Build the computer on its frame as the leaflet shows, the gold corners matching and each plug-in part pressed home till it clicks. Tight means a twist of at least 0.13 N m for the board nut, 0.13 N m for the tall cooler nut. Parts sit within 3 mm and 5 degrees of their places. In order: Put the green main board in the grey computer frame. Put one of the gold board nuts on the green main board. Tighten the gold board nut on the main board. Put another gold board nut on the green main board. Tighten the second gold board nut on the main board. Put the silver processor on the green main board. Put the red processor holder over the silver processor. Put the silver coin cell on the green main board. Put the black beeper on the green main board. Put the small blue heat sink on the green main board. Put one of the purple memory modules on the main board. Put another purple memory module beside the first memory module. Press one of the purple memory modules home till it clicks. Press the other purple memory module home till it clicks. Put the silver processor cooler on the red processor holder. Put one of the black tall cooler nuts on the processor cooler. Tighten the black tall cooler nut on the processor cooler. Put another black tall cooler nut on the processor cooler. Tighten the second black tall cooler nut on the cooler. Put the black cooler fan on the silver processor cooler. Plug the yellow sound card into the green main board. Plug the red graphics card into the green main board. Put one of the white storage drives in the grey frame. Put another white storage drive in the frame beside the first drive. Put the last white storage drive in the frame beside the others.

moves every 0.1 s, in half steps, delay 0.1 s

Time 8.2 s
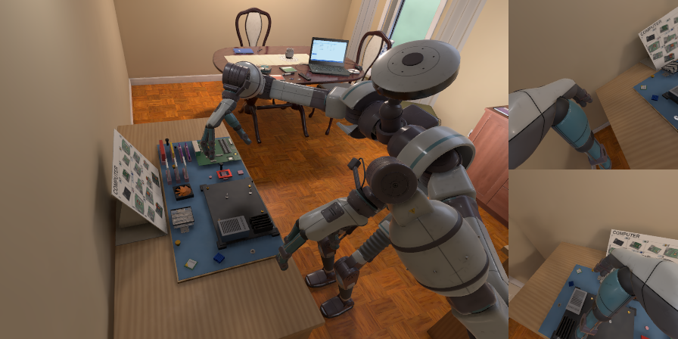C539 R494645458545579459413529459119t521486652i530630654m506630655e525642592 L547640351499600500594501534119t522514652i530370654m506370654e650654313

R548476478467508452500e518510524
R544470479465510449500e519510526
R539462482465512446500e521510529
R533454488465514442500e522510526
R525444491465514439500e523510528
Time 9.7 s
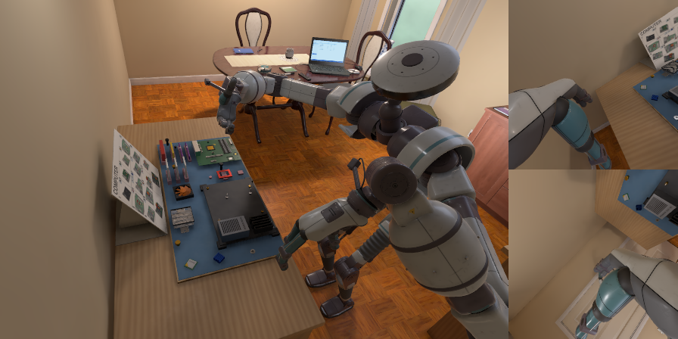C539 R485602462505431428501572431119t521486652i530630654m506630655e543646614 L547639351499600500594501534119t522514652i530370654m506370654e650655313

R401512561474526412500e530498528
R402532566474526412500e530500528
R405544571475528414500e532496527
R412560571477528413500e531496525
R420576575477526413500e530492524
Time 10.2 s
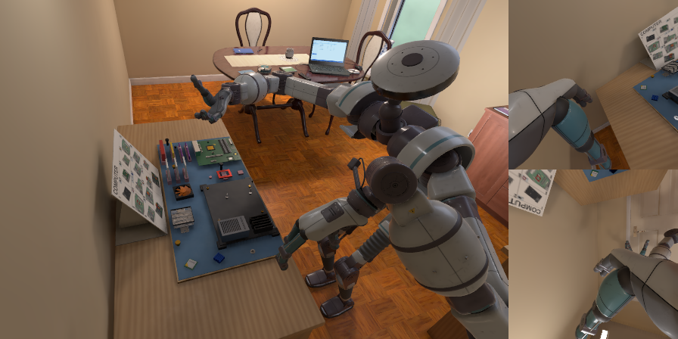C539 R457610480436441450529542414119t521486652i530630654m506630655e551645621 L547639351499600500594501534119t522514652i530370654m506370654e650654313

R430590579476528415500
R438596585477530417500
R449602590479530416500
R460602597478532419500e532478524
R471600602479534423500e534488523
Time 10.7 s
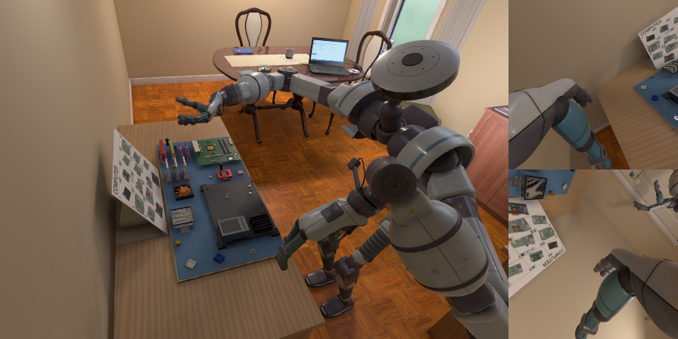C539 R440637503402498479521502402119t521486652i530630654m506630655e559642628 L547639351499600500594501534119t522514652i530370654m506370654e650654313

R483602606480534425500e538488526
R491590611479536428500
R502584610479536430500
R512574607479536435500
R521564603481536438500
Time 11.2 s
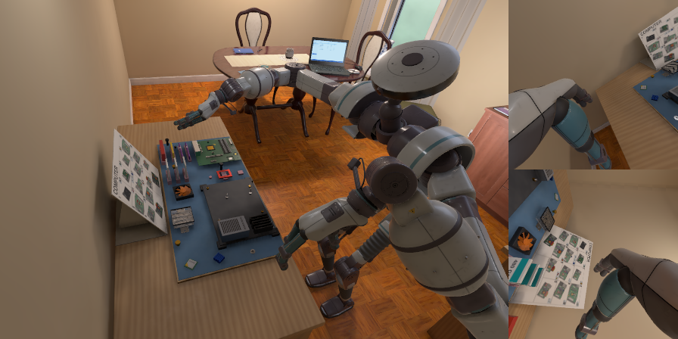C539 R439664532417556502484481403119t521486652i530630654m506630655e569637635 L547639351499600500594501534119t522514652i530370654m506370654e650654313

R528554599484536442500
R536544589484534446500
R538536578483532451500
R540528569482530454500
R542522561485526458500
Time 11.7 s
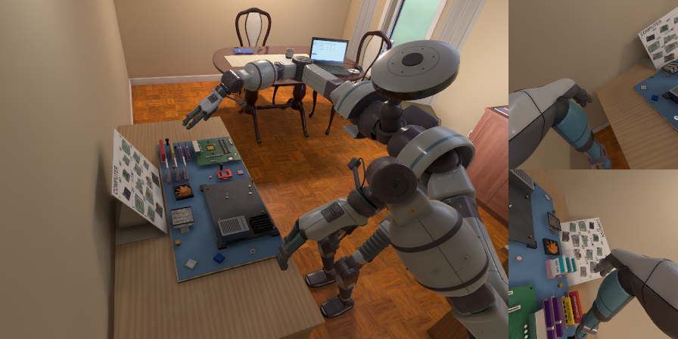C539 R449676555454588510448482416119t521486652i530630654m506630655e578630639 L547639351499600500594501534119t522514652i530370654m506370654e650654313

R542514554487524461500
R541510545489522464500
R538506537488520467500
R534504530489518472500e517478504
R529500526491516475500
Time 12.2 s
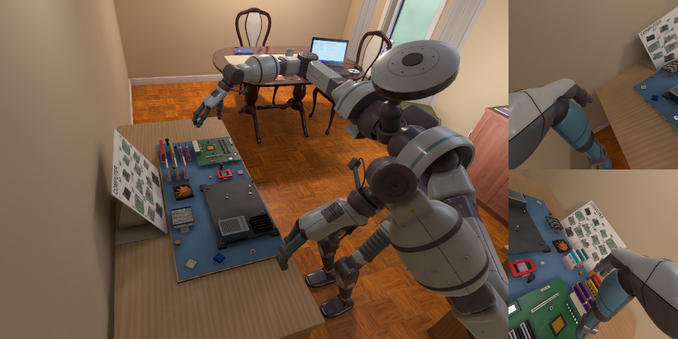C539 R461679566485599505429493430119t521486652i530630654m506630655e584625641 L547639351499600500594501534119t522514652i530370654m506370654e651654313

R527498520491512479500
R523498516494510483500
R518498512497508488500
R513498509496506491500
R508500505
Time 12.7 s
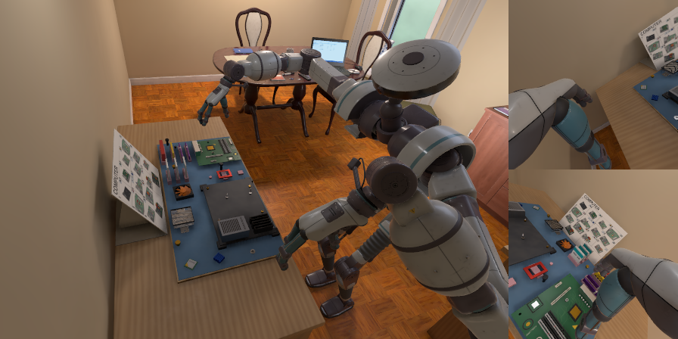C539 R467679570499600500423499436119t521486652i530630654m506630655e586622642 L547639351499600500594501534119t522514652i530370654m506370654e651654313

R504500502
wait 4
Ri501500500m501500500
Ri503500500m502500500
Ri503500500m503500500
hold
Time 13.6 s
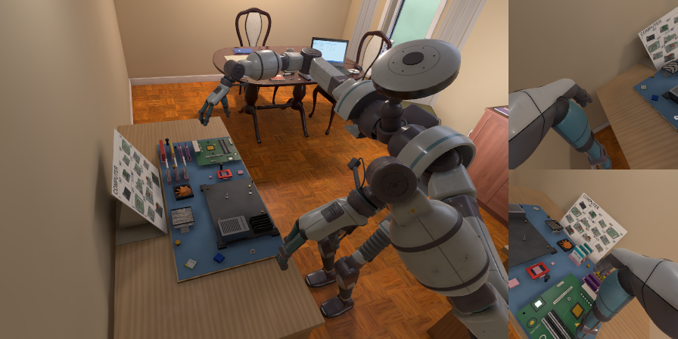C539 R467679570500600500423500437119t521486652i532629654m508630655e586621642 L547639351499600500594501534119t522514652i530370654m506370654e651654313

hold
Ri501500500
hold
Ri500497501m500499500
R496504500500502500500t500504501i500493501m500496500 L507522496500504500500
R493510500t500507501i500490501m500492500 L518550491500510500500
R491514497500504500500t500510501i500490500m500490500 L530562483500514500500
R490512495500504500500t500510500i500490499m500489500 L535552480500518500500
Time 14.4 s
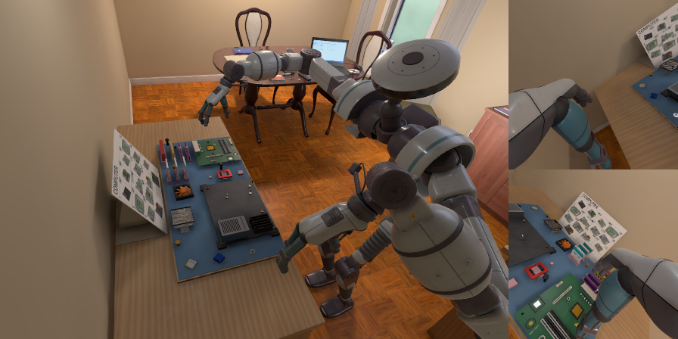C539 R466681571500600500422500437110t522492653i533620655m509624654e585622642 L549646350499600500596501530119t522514652i530370654m506370654e662654312

R488512496500506500500t500510500i500490500m500489500 L535544480500518500500
R487514499502506499500t500510500i500490500m500489500 L531542482502518499500
R487514499t500511500i500490500m500489500 L531542482502518499500e608418502
R487514499500504500500t500512500i500489500m500489500 L528542484500516500500e609374506
R488516496500506500500t500512500i500489500m500489500 L526540485500514500500e598352515
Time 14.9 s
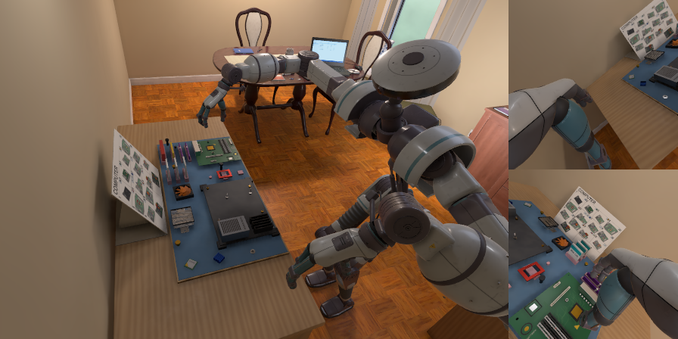C539 R463684570500600500419500441077t522508653i533604655m509607654e582625641 L557658345500600499599500514119t522514652i530370654m506370654e688638313

R487516499500506500500t500511500i500489500m500489500 L525540486501514502500e578360521
R486520497500504500500t500510500i500489500m500489500 L525546486503514501500e560392523
R481524496500506500500t500509500i500495500m500489500 L524548485501512502500
R477536494500510500500t500509500i500495500m500495500 L522556486500510500500
R472544494500512500500t500502500i500497500m500495500 L515552490500506500500
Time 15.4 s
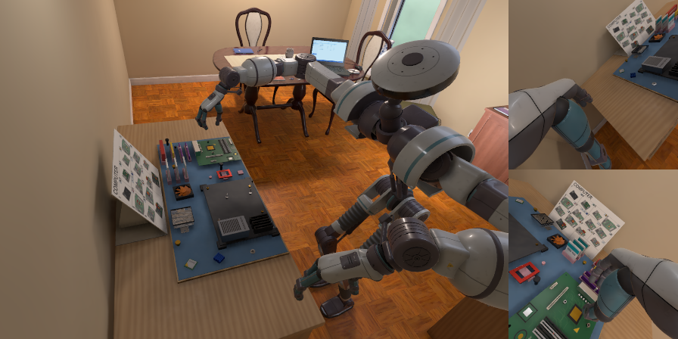C539 R459689569501600500416500445045t522524653i533589655m509590655e579629639 L563669341500600499600500501119t522514652i530370654m506370654e702613318

R471548495501512502500t500503500 L507540496
R470550493501510502500t500501500m500499500 L500524500
R472550494501510502500t501514497i500493498m500494498
R471548492500512500500t500501500i500499500m500499500
R471546495500512500500t500504500i500498500m500497500
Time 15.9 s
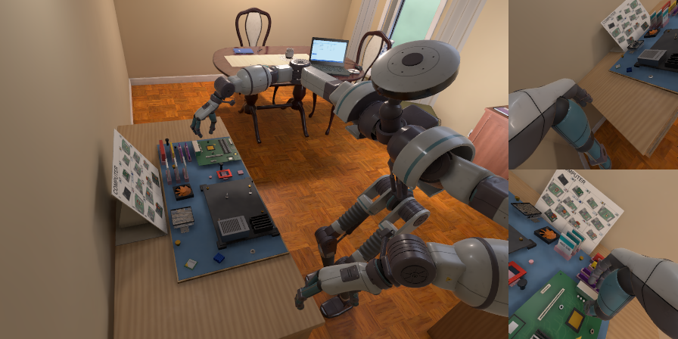C539 R452702567501600500411500454030t522533652i533583654m509584654e572637636 L564677341500600499600500499119t522514652i530370654m506370654e702612318

R472546494501510502500t499495501i500503501m500503501
R472542494501510502500
R474538493500510500500i500502500
R475534495500510500500
R482528498501508502500
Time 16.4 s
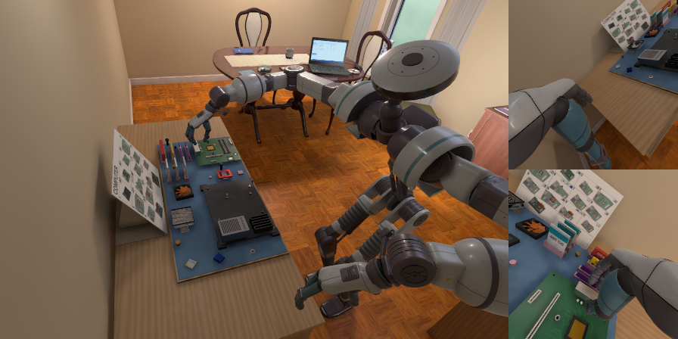C539 R445713565501600499407501463036t521530653i533586654m509587654e566645632 L564677341500600499600500500119t522514652i530370654m506370654e702612318

R489522498
R494512499501502502500
hold
R500500500
hold
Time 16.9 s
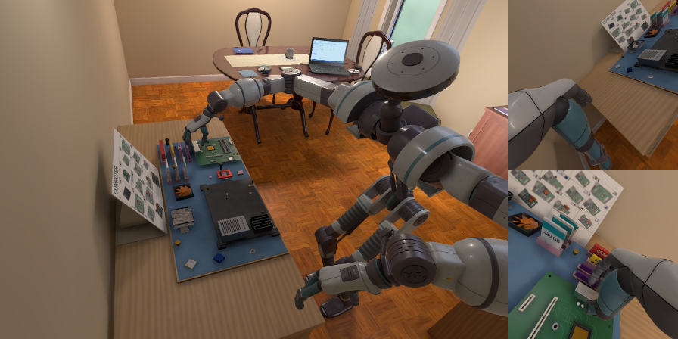C539 R442717565500600500406500466036t521529653i533586654m509587654e565647631 L564677341500600499600500500119t522514652i530370654m506370654e702612318

hold
R502508499
R503520498498500501500
R503524498
R500518500
R498512501
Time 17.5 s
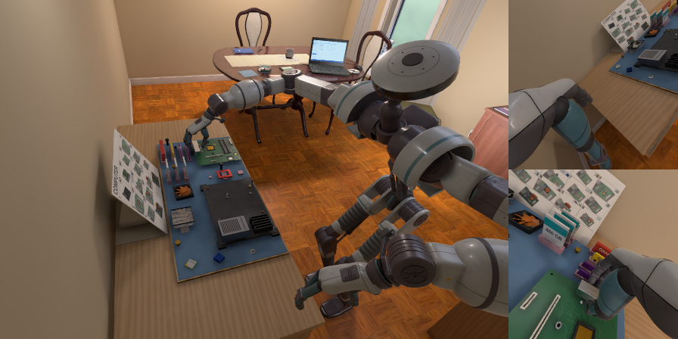C539 R443721565500600499406500466036t521529653i533586654m509587654e565647631 L564677341500600499600500500119t522514652i530370654m506370654e702612318

R500508500
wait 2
Rt500501500m500499500
Rt500504500i500497500m500496500
Rt500505500i500496500m500495500
Ri500496500m501500500
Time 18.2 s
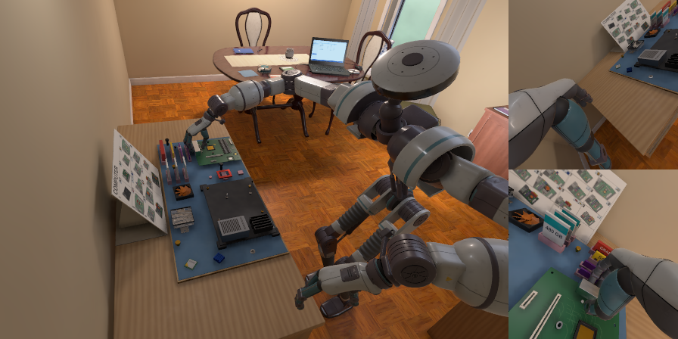C539 R443722565500600499406499466033t522532653i533585654m509585655e565648631 L564677341500600499600500500119t522514652i530370654m506370654e702612318

Rt500503500i500501500
Rt500503500i500502500
Rt500503500
Rt500503500m499500500
Rt500503500
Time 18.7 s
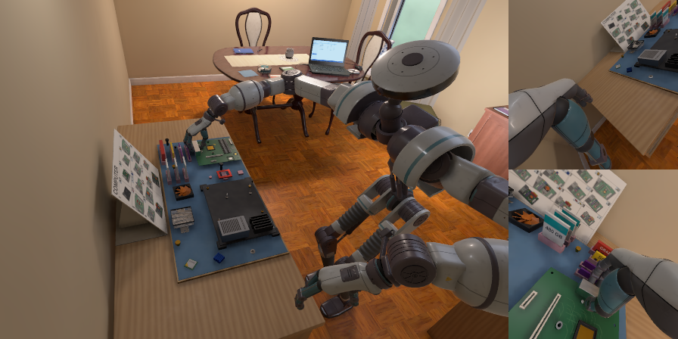C539 R443722565500600499406499466028t522537653i534586655m509586655e565648631 L565677341500600499600500500119t522514652i530370654m506370654e702612318

Rt500503500
hold
Rt499502500
Rt499502500
Rt500502500
Rt500500501
Rt501511497i499493499m500493498
Rt504531487i498483495m500484494
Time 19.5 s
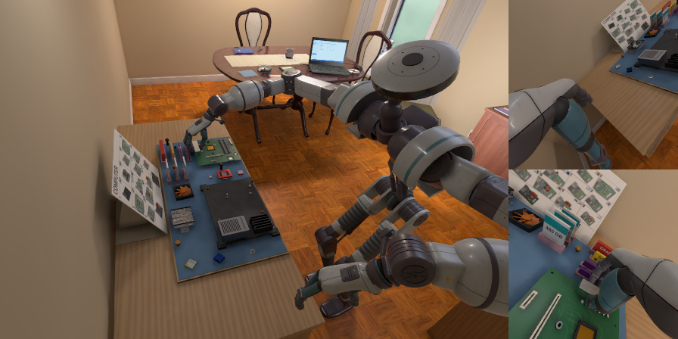C539 R443722565500600499406500466023t521541653i533585655m509585655e565648631 L564677341500600499600500500119t522514652i530370654m506370654e702612318

Rt507546475i497475491m499476489
Rt507546474i497475491m499476489
Rt507546474i497474491m498475489
hold
Rt506546475
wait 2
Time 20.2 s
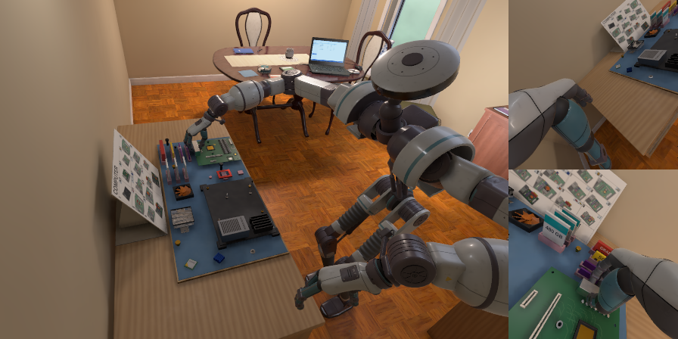C539 R443722565500600499406499466019t521544652i533583654m508583654e566648631 L564677341500600499600500500119t522514652i530370654m506370654e702612318

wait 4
R500494500
R500490500
R500488500
R500486500
R500482500
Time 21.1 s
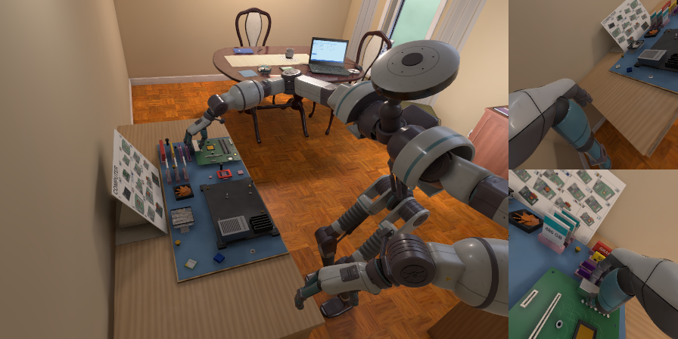C539 R443720565500600499406499466019t521544652i533583654m508583654e566647631 L564677341500600499600500500119t522514652i530370654m506370654e702612318

R500478500
R500476500
R502474499501500497500
R503470501
R502468499
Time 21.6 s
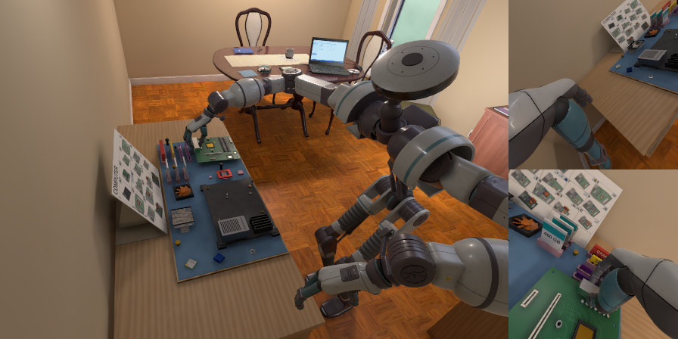C539 R443715565500600499406499466019t521544652i533583654m508583654e566646632 L564677341500600499600500500119t522514652i530370654m506370654e702612318

R500472500
R500478500
R500486500m500477490
hold
hold
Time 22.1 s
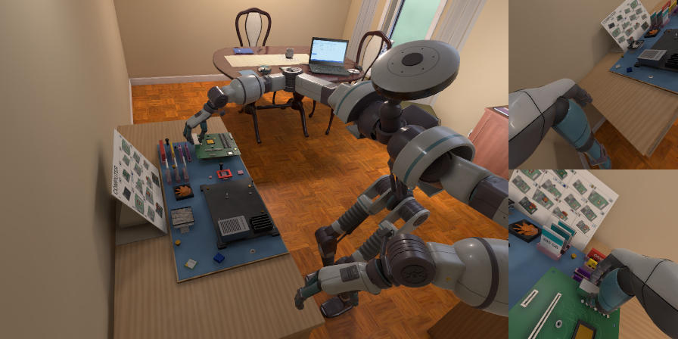C539 R443710565500600499406499466019t522544652i533583654m509583654e566645632 L564677341500600499600500500119t522514652i530370654m506370654e702612318

hold
hold
R511496488501508497500
R522494471502520496500
R541494445502536496500
